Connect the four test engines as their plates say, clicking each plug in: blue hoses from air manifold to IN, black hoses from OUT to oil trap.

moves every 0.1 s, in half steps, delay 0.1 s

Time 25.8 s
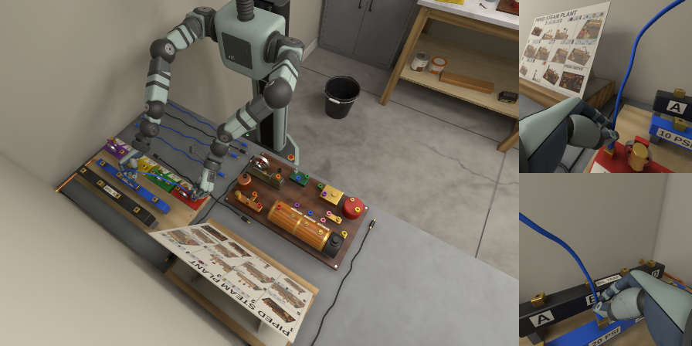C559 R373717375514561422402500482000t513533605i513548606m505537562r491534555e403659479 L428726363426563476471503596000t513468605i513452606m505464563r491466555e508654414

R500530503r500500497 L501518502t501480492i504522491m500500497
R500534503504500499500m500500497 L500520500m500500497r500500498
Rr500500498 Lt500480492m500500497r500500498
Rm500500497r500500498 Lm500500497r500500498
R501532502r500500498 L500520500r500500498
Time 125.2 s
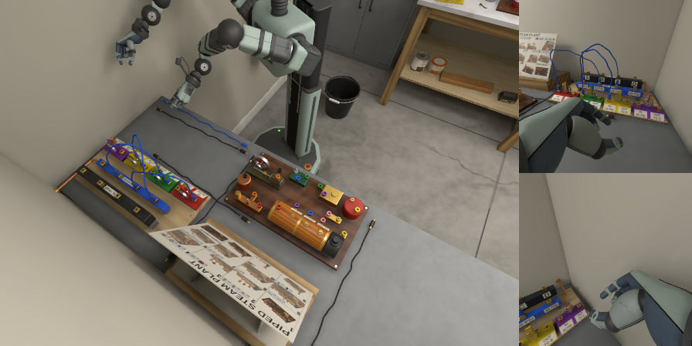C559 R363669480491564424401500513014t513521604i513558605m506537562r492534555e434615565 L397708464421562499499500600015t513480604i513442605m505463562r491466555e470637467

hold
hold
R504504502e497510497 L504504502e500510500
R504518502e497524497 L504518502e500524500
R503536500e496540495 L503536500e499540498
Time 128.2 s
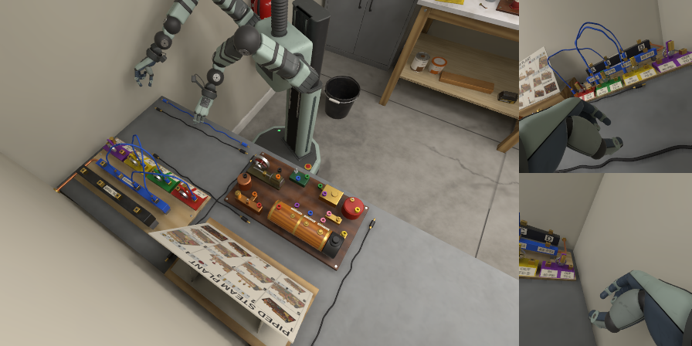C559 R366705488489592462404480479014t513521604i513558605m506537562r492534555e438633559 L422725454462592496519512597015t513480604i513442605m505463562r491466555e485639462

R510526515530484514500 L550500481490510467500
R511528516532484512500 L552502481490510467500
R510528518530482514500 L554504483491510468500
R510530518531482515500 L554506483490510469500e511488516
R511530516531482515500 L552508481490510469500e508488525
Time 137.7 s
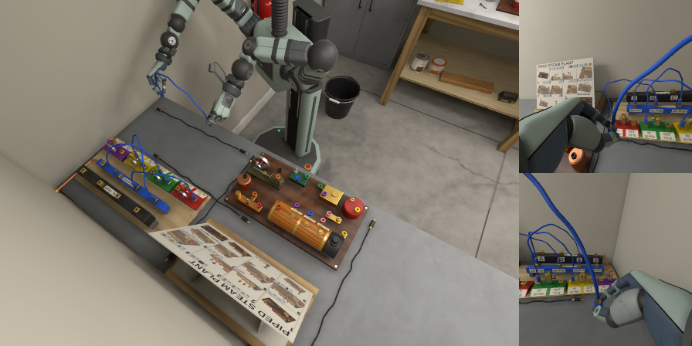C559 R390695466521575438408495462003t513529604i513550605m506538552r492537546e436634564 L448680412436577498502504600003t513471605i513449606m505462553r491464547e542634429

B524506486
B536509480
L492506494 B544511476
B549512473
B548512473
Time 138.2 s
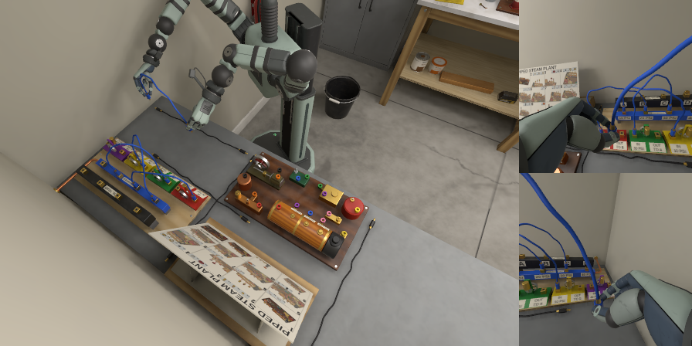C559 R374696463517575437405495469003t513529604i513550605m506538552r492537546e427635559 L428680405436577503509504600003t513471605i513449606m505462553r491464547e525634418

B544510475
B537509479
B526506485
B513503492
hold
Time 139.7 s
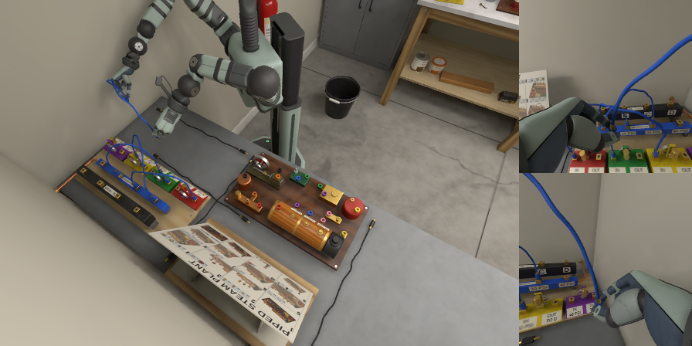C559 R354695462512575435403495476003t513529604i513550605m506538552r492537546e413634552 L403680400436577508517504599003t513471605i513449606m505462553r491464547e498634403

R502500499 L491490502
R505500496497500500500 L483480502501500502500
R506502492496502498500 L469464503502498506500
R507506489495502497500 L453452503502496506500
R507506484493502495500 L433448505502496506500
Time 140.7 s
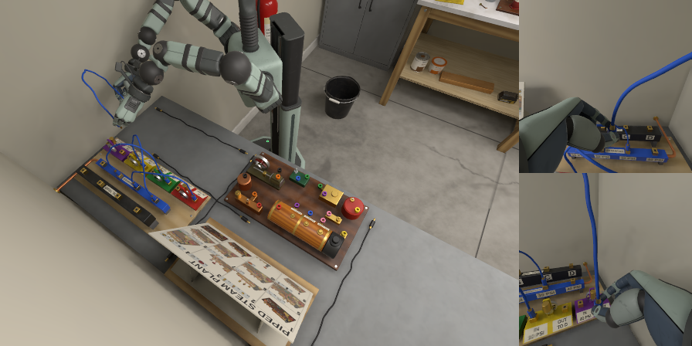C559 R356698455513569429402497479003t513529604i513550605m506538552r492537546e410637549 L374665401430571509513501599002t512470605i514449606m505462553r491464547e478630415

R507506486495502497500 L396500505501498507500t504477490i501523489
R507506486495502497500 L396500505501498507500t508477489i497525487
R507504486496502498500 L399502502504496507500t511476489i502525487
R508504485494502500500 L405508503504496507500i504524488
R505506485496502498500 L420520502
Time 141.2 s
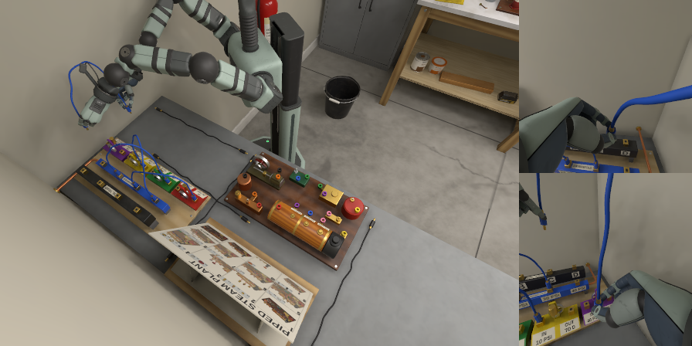C559 R357699451514565425402499481003t513529604i513550605m506538552r492537546e409638547 L345665402427567509511499599001t509469604i514450606m505462553r491464547e452638428

R501506486496502498500 L440536501500498506500
R498504486 L465558499500498506500
R497504484 L486574496501500504500t509478490i503521490
R497504484499500498500 L499584496t508485494i501514495
R495506485 L505588496501498504500t507487495i501511496
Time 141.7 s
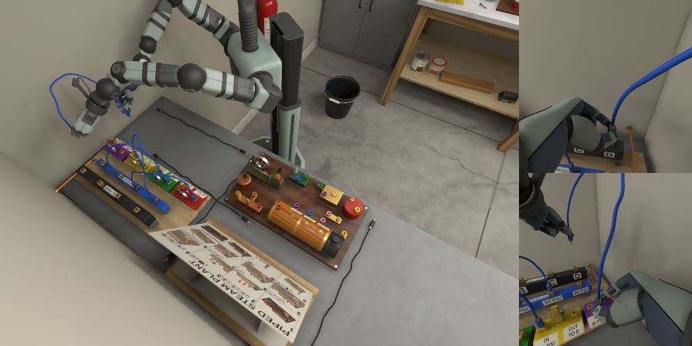C559 R356701447514563424402499482003t513529604i513550605m506538552r492537546e407640543 L332680403424565509510499599002t513470604i513450606m505462553r491464547e439652433

R491506487 L504590499t502487496
R492508488498500501500 L502586499t499488496
R495510491 L502572499t498489496i502513496
R498512494 L504556499
R500510497499502498500 L504536502
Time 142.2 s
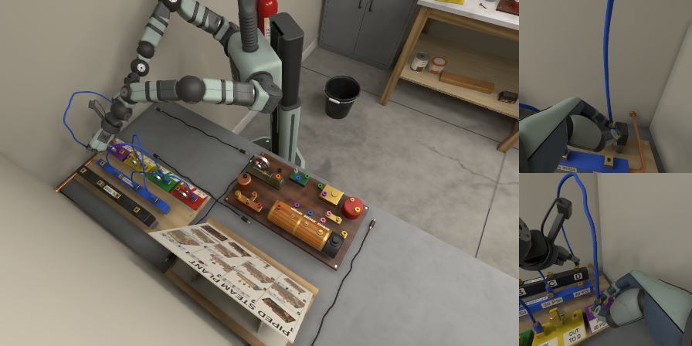C559 R354704443514562423402500482003t513529604i513550605m506538552r492537546e405643540 L332702402423564508510499600002t517470604i513449606m505462553r491464547e438658426

R502506499 L504520502
R503504500500500500500
L503500500t498489496
hold
hold
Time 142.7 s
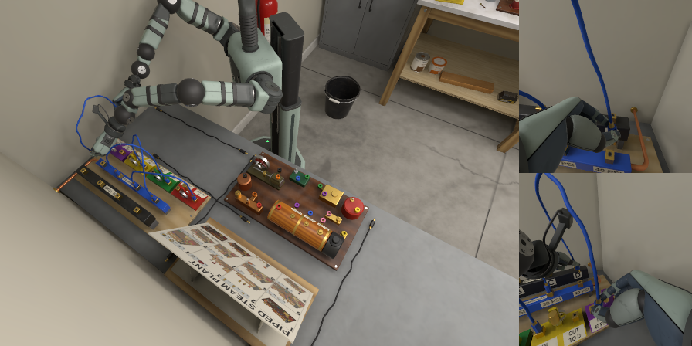C559 R354706443514562423402500483003t513529604i513550605m506538552r492537546e404644539 L332707402423564508509499600002t515470604i513448606m505462553r491464547e437660425

hold
hold
L506498500
L506496500
hold
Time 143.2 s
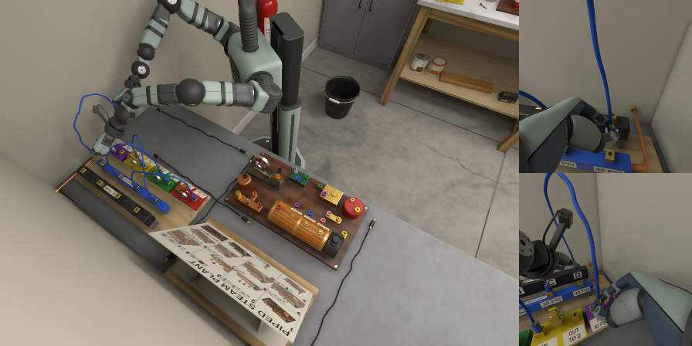C559 R354706443514562423402500483003t513529604i513550605m506538552r492537546e404644539 L332707402423564508510499600002t514470604i513448606m505462553r491464547e437660425

hold
L503498500
hold
L503510500495500497500
L500528500485500489500
L497538503480500486500
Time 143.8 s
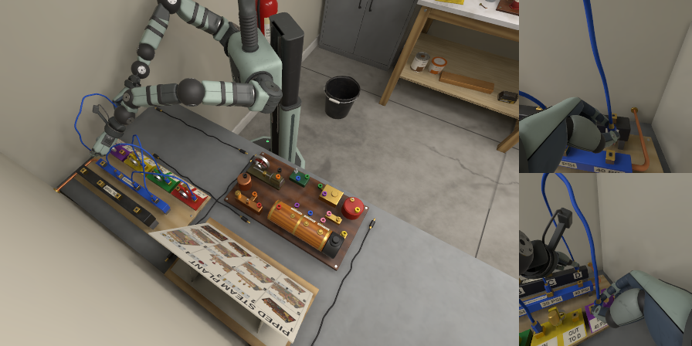C559 R354706443514562423402500483003t513529604i513550605m506538552r492537546e404644539 L332707401424564507509500600002t514470604i513448606m505462553r491464547e437660425

L498536504481500487500t499489496i502514495
R501498502 L500526503488500492500
L503514500
L506508500
L506502500
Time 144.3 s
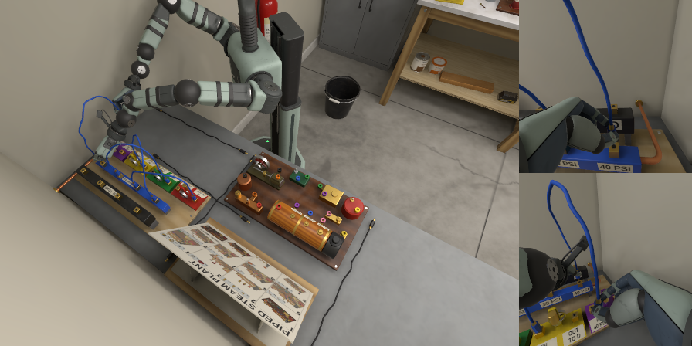C559 R354706443514562423402500483003t513529604i513550605m506538552r492537546e404644539 L331716402430572498510512599002t512470604i513449606m505462553r491464547e432666431

hold
hold
Lt502488496
hold
hold
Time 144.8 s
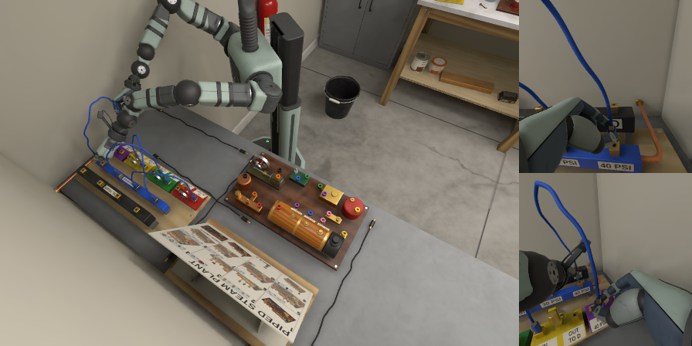C559 R354706443514562423402500483003t513529604i513550605m506538552r492537546e404644539 L331716401430572499510512599002t512470604i513449606m505462553r491464547e432666431

L503498503
L501500504
L503508503
L503514500
Rt500510497i502490497 L504510499
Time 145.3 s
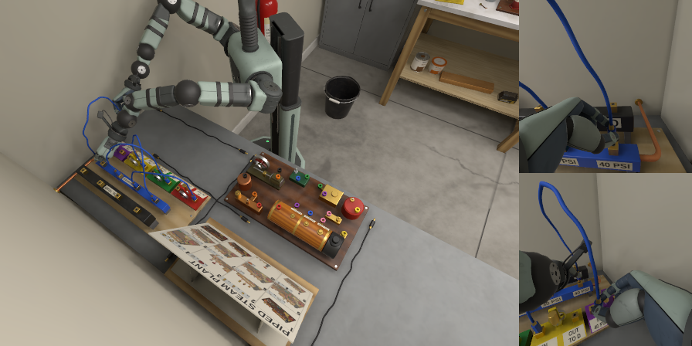C559 R354706443514562423402500483003t513529604i513550605m506538552r492537546e404644539 L331717402430571499510512599002t512470604i513449606m505462553r491464547e432666431

hold
Lt502485495i503516495
Lt502483494i503518493
Lt502480492i504520491
Lt502478491i504523490
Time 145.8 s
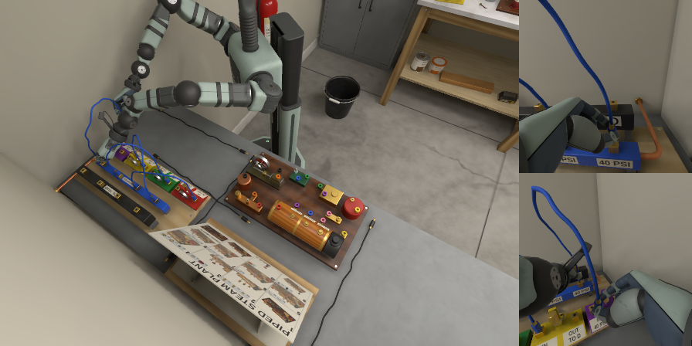C559 R354706443514562423402500483003t512529604i514550605m506538552r492537546e404644539 L331718402430571499510512599002t513470604i513449606m505462553r491464547e432667431

Lt503476489i505525488
Lt503475489
L504508499
L503514497i505526488
Rt502509497 L503518497
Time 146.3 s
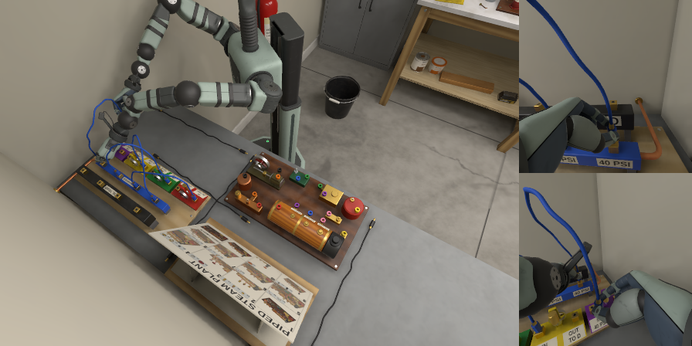C559 R354706443514562423402500483003t512529604i514550605m506538552r492537546e404644539 L331718402430571499510512599001t513470604i513450606m505462553r491464547e432667431

L502520499
L503510500
L503502500t499476489
L503500500
hold
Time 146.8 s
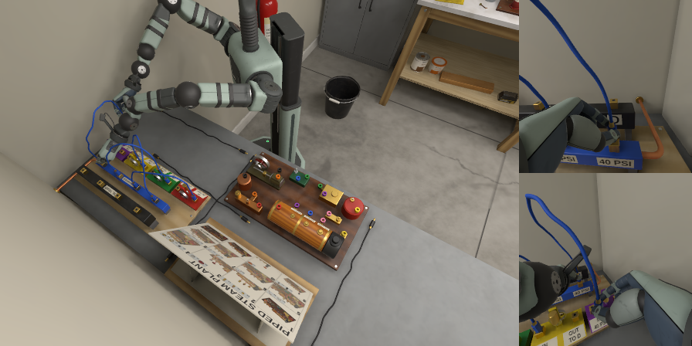C559 R354706443514562423402500483003t512529604i514550605m506538552r492537546e404644539 L331719401430571498510512599001t516469604i513449606m505462553r491464547e432668430

L504500502
hold
hold
hold
hold
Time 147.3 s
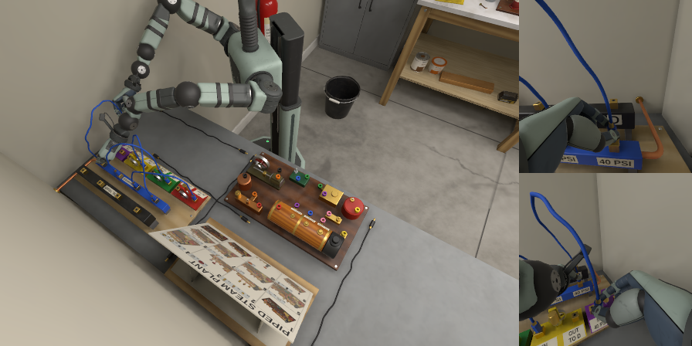C559 R354706443514562423402500483003t512529604i514550605m506538552r492537546e404644539 L331719401430571499510512599001t515469604i513449606m505462553r491464547e432667430

Lt499478490i505526488
L503500500t499489496i502513496
L503496500501500502500t501500500i500500501
Rt503510497 L504490499512500511500t500501500i500499500
L505484496520500520500
L505478496518500518500t500501500i500500499
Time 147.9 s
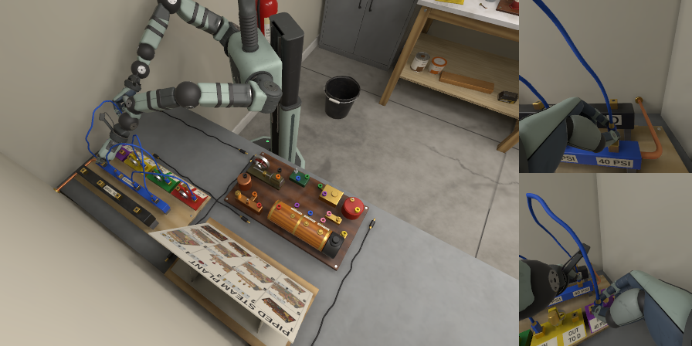C559 R354706443514562423402500483003t513529604i514550605m506538552r492537546e404644539 L331719401428569501510509599004t515470604i513447607m505462553r491464547e433666429

L506480498510500512500i500499499
L503488500505500506500t500505500i500496500m500500501r500501501
L501496502t499507500i500495500m500499503r500501504
Lm500500504r500501505
Lt499504500i500499499m500501506r500500505
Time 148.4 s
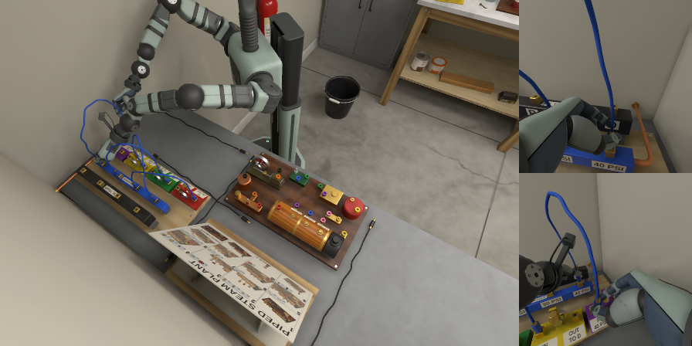C559 R354706443514562423402500483003t514529604i514550605m506538552r492537546e404644539 L331715401422562507509500600009t514475604i513444606m505462554r491465548e436664424

Lm500501504r500501504
Lt499501500m500500503r500501504
Lm500500502
Lm500500502
Rt500510497 Lt500497500i500502500m500501503
L504500499t500495500i500504500
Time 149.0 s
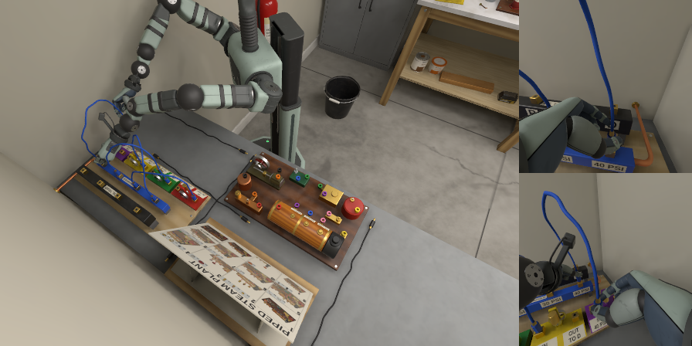C559 R354706443514562423402500483003t514529604i514550605m506538552r492537546e404644539 L332715401422562507509500600013t513478604i513443605m505463561r491466555e436664424

hold
Lt500496500i500504500
L503498500t500496500i500504500
Lt499496500i500504500
L503500500t499496500i500504500
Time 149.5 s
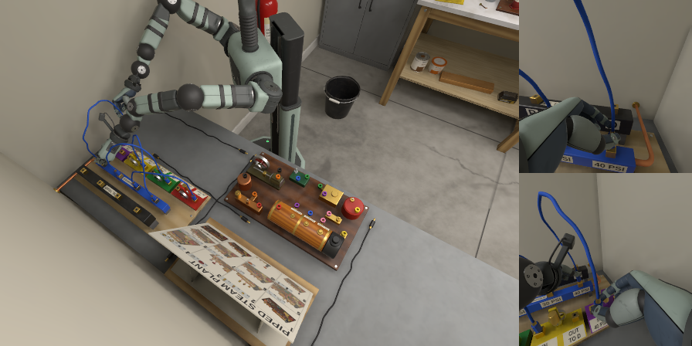C559 R354706443514562423402500483003t513529604i514550605m506538552r492537546e404644539 L332715401422562507509500600003t513472604i513448605m505464563r491466555e436664423

L504502502t500496500i501504500
L503506503t500495500i500505500
L503510503t500497500
L503516503t500493498i501507498m500500499r500500499
L503520503t501485494i503515494m500500497r500500498
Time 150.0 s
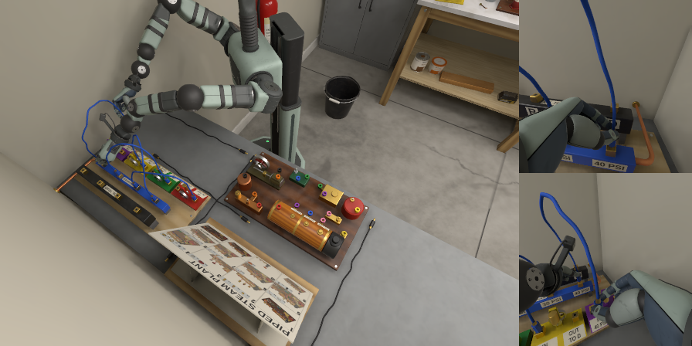C559 R354706443514562423402500483003t513529604i514550605m506538552r492537546e404644539 L332716401421561507509500600000t513468605i513452606m505464563r491466555e436664423

L503522503t501479492i504521491r500500497
Lt500480492m500500497
Lm500500497r500500498
Lr500500498
Lm500500497r500500498
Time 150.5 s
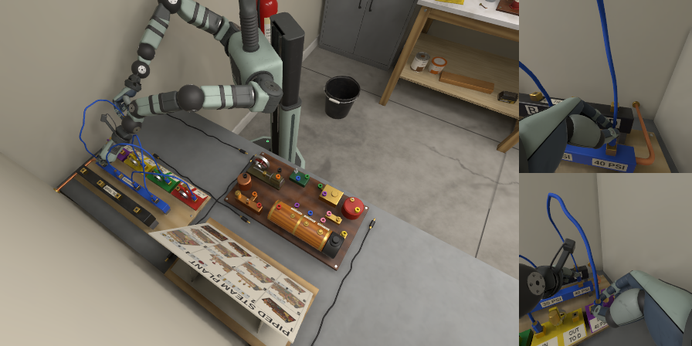C559 R354706443514562423402500483003t513529604i514550605m506538552r492537546e404644539 L332717401421560507509501600000t515466605i514452606m505463558r491466552e435665423

L502524506
L504534507m500500497r500500498
L505540509
L502542506
L501540504m500499498r500499498
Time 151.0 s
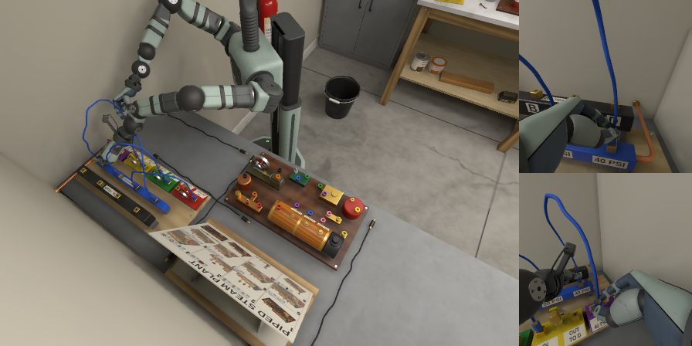C559 R354705443513562423402500483003t513529604i514550605m506538552r492537546e404644539 L332718401420559506509501600000t516467605i514453606m505463555r491466549e435666423

L501540507
L501534507
L502524506
L501514504r500499499
L501504502
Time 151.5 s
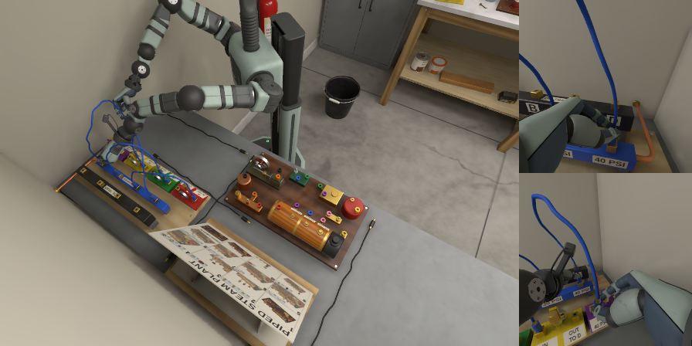C559 R354706443514562423402500483003t513529604i514550605m506538552r492537546e404644539 L332718401420560506509501600000t516467605i514453606m505462553r491465548e435666423

L501498502
hold
hold
Lr500499500
Lt500487494i503514494m500500502r500500502
Lt499500498i501501498m500502504r500501504
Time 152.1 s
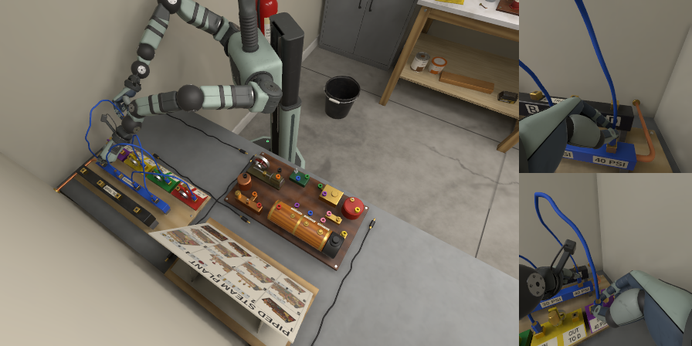C559 R354706443514562423402500483003t513529604i514550605m506538552r492537546e404644539 L332718401422562507509500600000t514467605i513453606m505462553r491464547e435665423

Lt498511499i499491499m500501508r500503506
Lt498512500i498489500m500500505r500502506
L504498502t498513500i498489500m500500502r500500505
Lt499506500i499495500m500500502r500500503
Lt500501500i500499500m500500502
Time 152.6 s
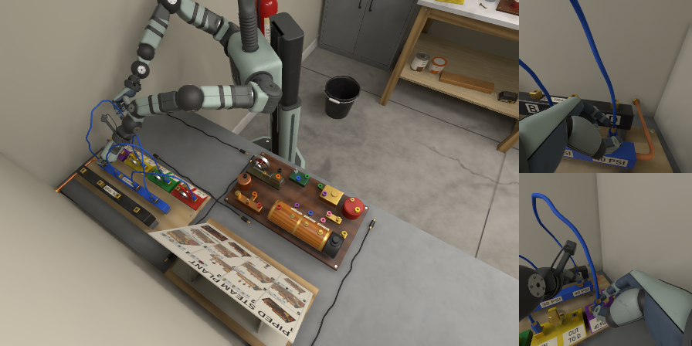C559 R354706443514562423402500483003t513529604i514550605m506538552r492537546e404644539 L332718401422562507509500600014t512479604i513442605m505464560r491466555e435665423

Li500501500
L506496500m500500502
L508492501m500500501
L517484504
L525476508
R503488500 L535460510
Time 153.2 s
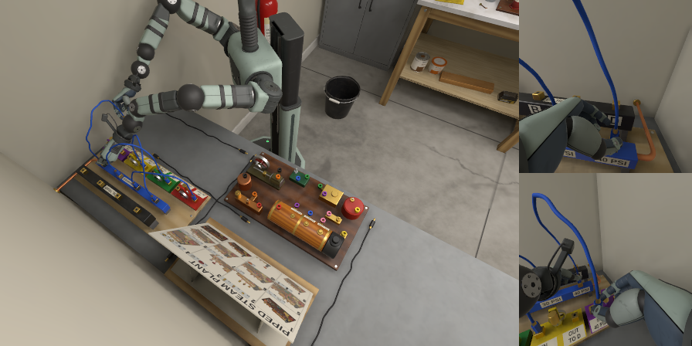C559 R354706443514562423402500483003t513529604i514550605m506538552r492537546e404644539 L334717402422562507509500600014t513479604i513442605m505464562r491466556e437663422

R504476502 L540446510
R504456502 L543430510
R501440502 L546418511
R501424502 L546408511
R503414500 L546402511
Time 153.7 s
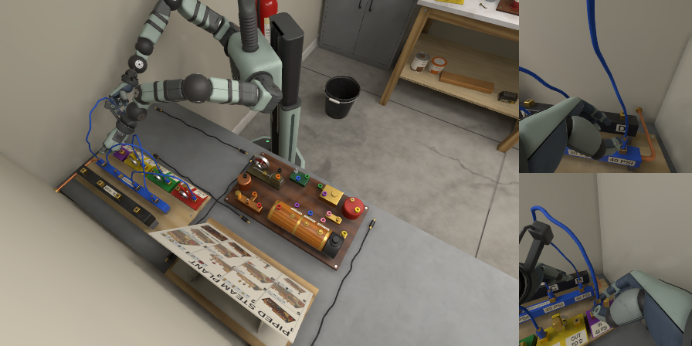C559 R354697443514562423402500483003t513529604i514550605m506538552r492537546e407640540 L344701404421561507509500600014t513479604i513442605m505464562r491466556e446649419

R503410500 L546400511
R503412500 L544400512
R501418502 L540410510
R501432502 L533424508
R501450502 L526444506
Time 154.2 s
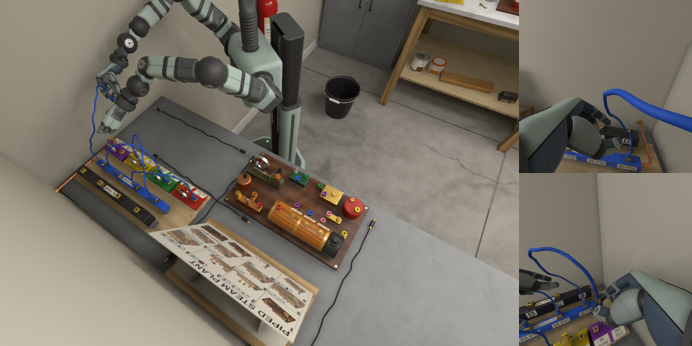C559 R354675443514562423402500483003t513529604i514550605m506538552r492537546e414634542 L356675406422562507509500600014t513479604i513442605m505464562r491466556e460636420

R501466502 L517462504
R501484502 L510482502
R501494502 L504492502
hold
hold
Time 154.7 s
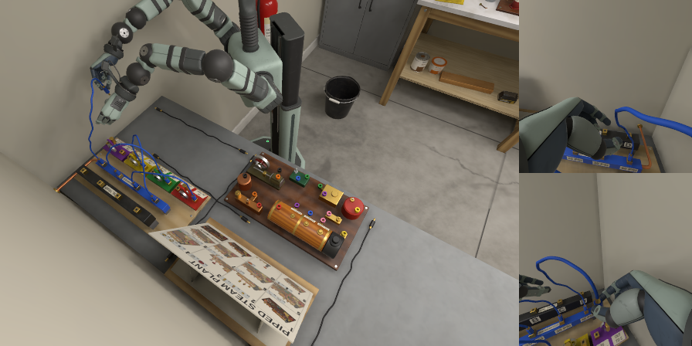C559 R354667443514562423402500483003t513529604i514550605m506538552r492537546e416632542 L360667407422562508509500600014t513479604i513442605m505464562r491466556e464633421

hold
B499502509
B497505525
B495509542
L508500493500500500500 B494512555
B493514562
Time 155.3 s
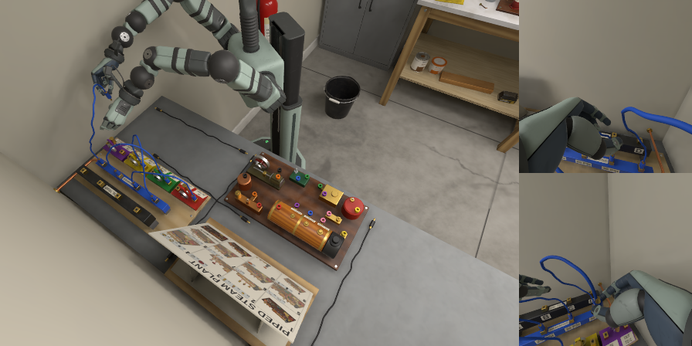C559 R359667433519562424403500476003t513529604i514550605m506538552r492537546e416632535 L368667398422562502502500600014t513479604i513442605m505464562r491466556e472632418

B493514562
B493512556
B495509544
B497506528
hold
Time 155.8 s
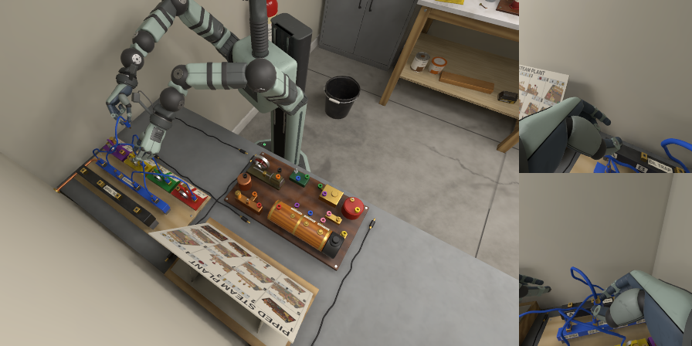C559 R385667400534562430410500456003t513529604i514550605m506538552r492537546e417632513 L401667367423562486482500598014t513479604i513442605m505464562r491466556e497633410

hold
R498500504
hold
hold
hold
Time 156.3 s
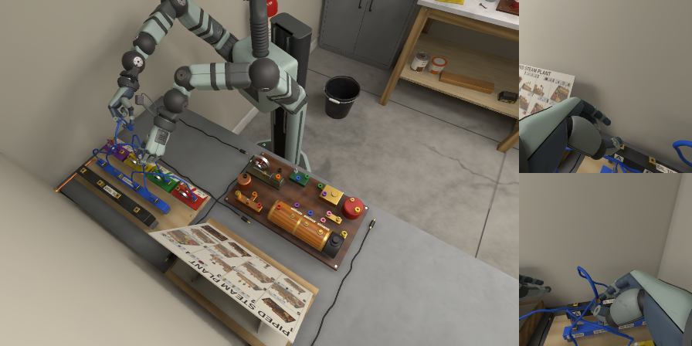C559 R386667398536562430411500455003t513529604i514550605m506538552r492537546e418632511 L402667366423562484480500598014t513479604i513442605m505464562r491466556e499633410

hold
L500498503
hold
hold
R500500506 L501498502499502496500
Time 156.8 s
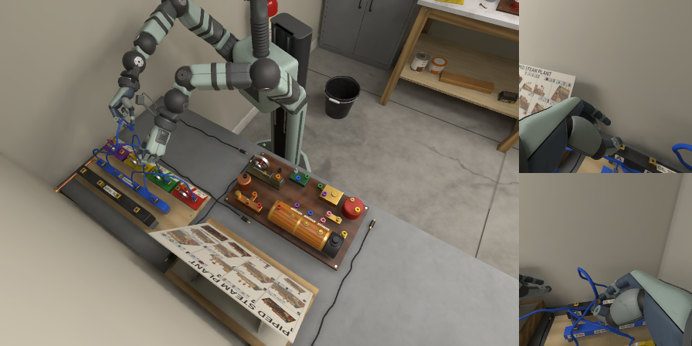C559 R387667398536562430411500454003t513529604i514550605m506538552r492537546e418632511 L403667366423562484480500598014t513479604i513442605m505464562r491466556e499633410

R497504508500502500500 L503498503496504493500
R489508512500506500500 L503498503494508487500
R485512516500510500500 L505498506493512480500
R480518520500516500500 L517500514492514475500
R477522522500522500500 L531504526491514474500
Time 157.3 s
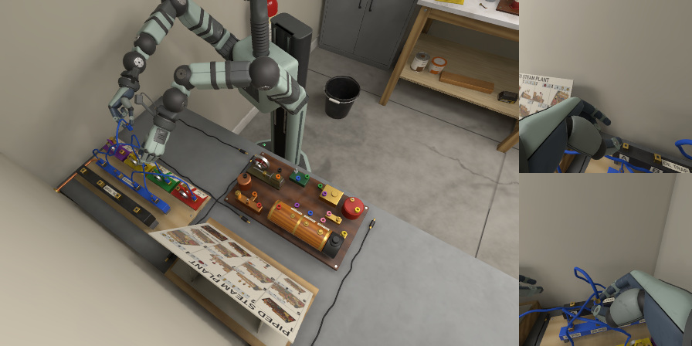C559 R385669400533562429409500458003t513529604i514550605m506538552r492537546e417632512 L403667366429569486486506599014t513479604i513442605m505464562r491466556e498632411

R477522525500528500500 L548508538491514474500
R475524526501532502500 L560512546491514474500
R474526528501536502500 L568518552491514474500
R472526526501536502500 L568522552491514474500
R468528527501538502500 L563530543492514472500
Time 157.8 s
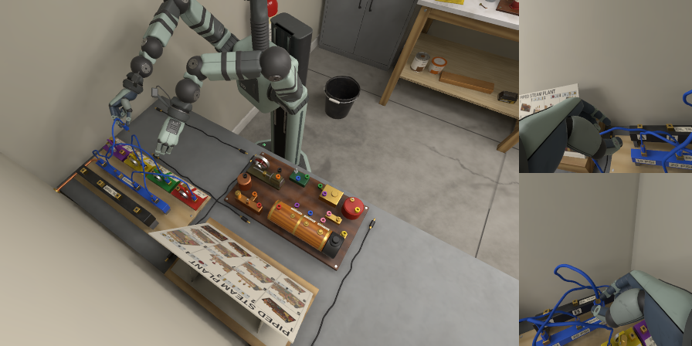C559 R377676406513563423401500483003t513529604i514550605m506538552r492537546e420630512 L416671376446583487501516599014t513479604i513442605m505464562r491466556e508627415

R465532530500536500500 L557538533491516471500
R462536533500536500500 L551548520490516469500
R461536534501536502500 L545554509490516469500
R461536534501538502500 L541558502491516468500
R459538535500538500500 L540560500491516468500
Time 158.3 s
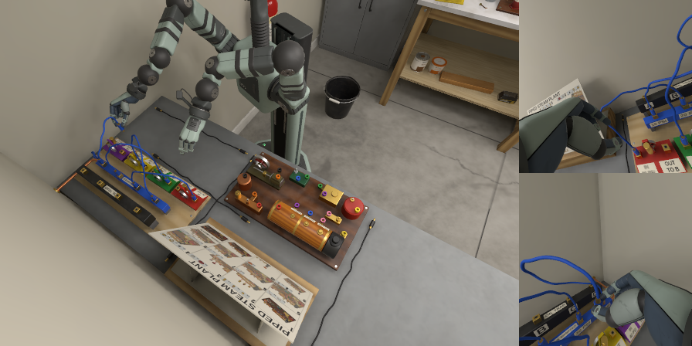C559 R366685414486563424402500517003t513529604i514550605m506538552r492537546e423631506 L432683383468593485521523595014t513479604i513442605m505464562r491466556e515625416

R459538535502536499500 L540562500490518469500
R459538535503536500500 L540562500490518469500e490510485
R461536534501536502500 L539560503490516469500e484510485
R461538531500536500500 L540560500490516469500
R460542524500534500500 L535552501489514472500
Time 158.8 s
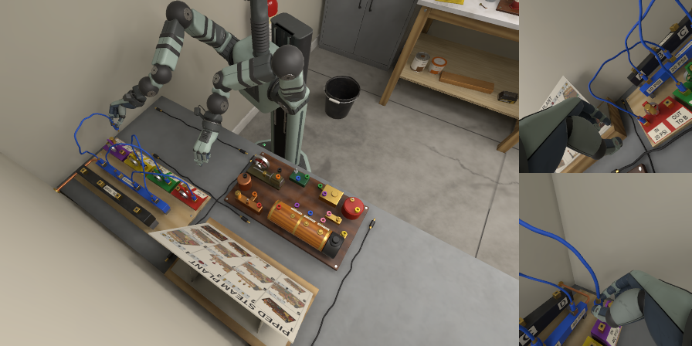C559 R354695424462564434413499550003t513529604i514550605m506538552r492537546e423636495 L443700382493597478542523588014t513479604i513442605m505464562r491466556e514626414

R462550514501534502500 L528544502492512478500
R470556499501530502500 L518530503494508484500
R475560487500524500500 L513518502497506490500
R483558483500518500500 L507508502
R488548486500514500500
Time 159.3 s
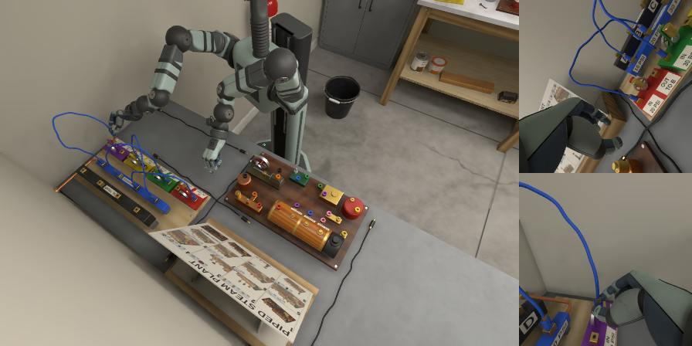C559 R344710426445565448431499572003t513529604i514550605m506538552r492537546e420651481 L450710382508595471555520581014t513479604i513442605m505464562r491466556e510627413

R495530491
R499516498
R501506502
hold
R501500502500502500500
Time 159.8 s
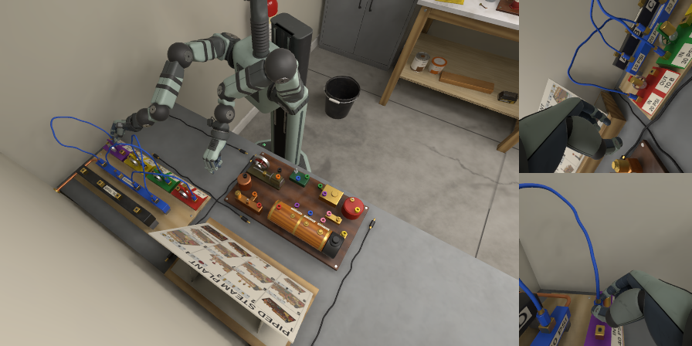C559 R342718423441565451435499576003t513529604i514550605m506538552r492537546e420660475 L451711382509595471555520581014t513479604i513442605m505464562r491466556e510627413

hold
hold
hold
R501496504
hold
